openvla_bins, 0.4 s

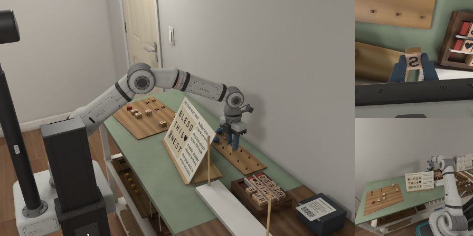R 233 115 1560, 6 88 46, 59 34 -73, 27. Base. Camera 978, -5 -89 -46

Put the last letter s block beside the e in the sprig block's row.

147 188 62 129 159 144 0 128 128 128
